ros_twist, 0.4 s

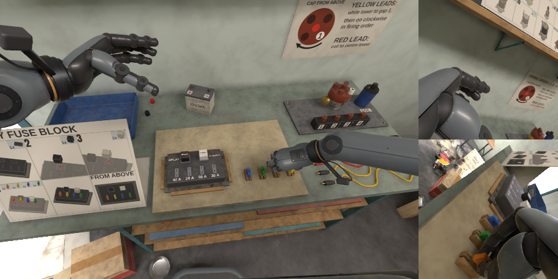R 453 -248 66, 35 3 -94, -9 100 0, 3, tips 17 37 123, 24 56 125, 6 56 124, -13 40 63. L 463 93 452, 15 -90 -41, -99 -13 -9, 96, tips 17 13 122, 29 -106 123, 6 -107 125, -18 -107 121. Base. Head -2 53. Camera 125 -3 671, 60 -2 -80, -4 -100 0

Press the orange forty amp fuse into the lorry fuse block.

right_twist: {linear: {x: -0.002, y: 0.096, z: 0.120}, angular: {x: 0.00, y: 0.00, z: 0.00}}
right_gripper: {position: 0.000}
right_thumb: {thumb_x: 0.000, thumb_y: 0.000, thumb_z: 0.000}
right_index: {index_x: 0.000, index_y: 0.000, index_z: 0.000}
right_middle: {middle_x: 0.000, middle_y: 0.000, middle_z: 0.000}
right_ring: {ring_x: 0.000, ring_y: 0.000, ring_z: -0.007}
left_twist: {linear: {x: 0.000, y: 0.000, z: 0.000}, angular: {x: 0.00, y: 0.00, z: 0.00}}
left_gripper: {position: 0.096}
left_thumb: {thumb_x: 0.000, thumb_y: 0.000, thumb_z: 0.000}
left_index: {index_x: 0.000, index_y: 0.000, index_z: 0.000}
left_middle: {middle_x: 0.000, middle_y: 0.000, middle_z: 0.000}
left_ring: {ring_x: 0.000, ring_y: 0.000, ring_z: 0.000}
cmd_vel: {linear: {x: 0.000, y: 0.000}, angular: {z: 0.000}}
head: {pan: 0.00, tilt: 0.00}
